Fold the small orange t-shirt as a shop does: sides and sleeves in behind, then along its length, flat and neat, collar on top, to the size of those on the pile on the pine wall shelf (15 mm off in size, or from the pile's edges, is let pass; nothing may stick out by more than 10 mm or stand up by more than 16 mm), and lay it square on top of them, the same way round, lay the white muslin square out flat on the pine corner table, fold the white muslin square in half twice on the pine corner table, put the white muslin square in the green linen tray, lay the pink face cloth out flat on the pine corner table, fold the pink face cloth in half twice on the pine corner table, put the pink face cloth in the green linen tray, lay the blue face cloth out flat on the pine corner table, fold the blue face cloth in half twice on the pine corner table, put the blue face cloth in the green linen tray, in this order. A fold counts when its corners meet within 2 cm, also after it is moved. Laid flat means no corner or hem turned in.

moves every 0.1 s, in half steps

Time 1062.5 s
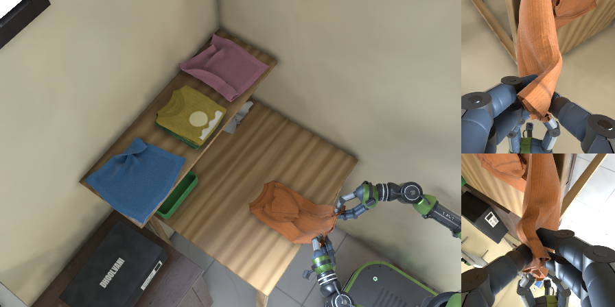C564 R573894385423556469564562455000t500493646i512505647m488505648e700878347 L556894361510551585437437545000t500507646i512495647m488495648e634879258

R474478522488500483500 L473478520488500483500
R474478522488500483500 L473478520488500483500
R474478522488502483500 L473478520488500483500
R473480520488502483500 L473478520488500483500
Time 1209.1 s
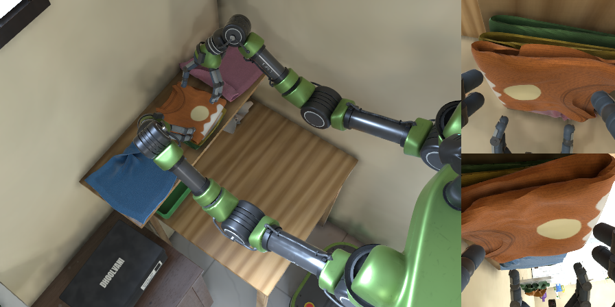C564 R458816460471579446584493446099t500441645i512557647m488558647e553812439 L440818430538579549416507554099t500559646i512443646m488442647e493819351

R504530499 L504530499
R502528499 L504528499
R503528497 L502524499
R503526497 L502524499
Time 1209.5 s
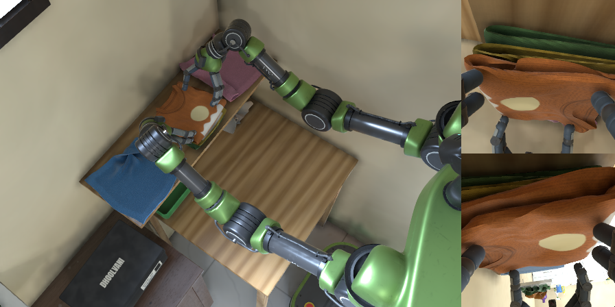C564 R458821460471579446584493445099t500441645i512557647m488558647e554815439 L441822430538579549416507554099t500559646i512443646m488442647e495822351

R503526497 L502522499
R502524499 L504522499
R502526499 L503520497
R502526499 L503520497
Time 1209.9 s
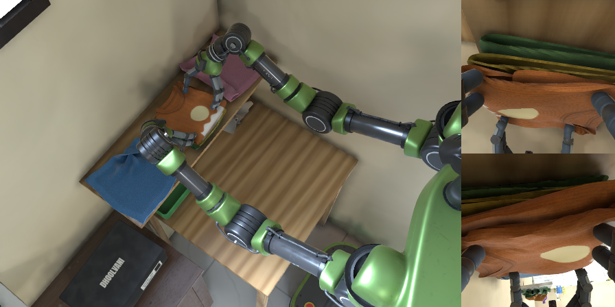C564 R458825460471579446584494445099t500441645i512557647m488558647e555817438 L441825430538579549416507554099t500559646i512443646m488442647e495824350

R504526499 L501520497
L502516499
R503514497
Ri500501500
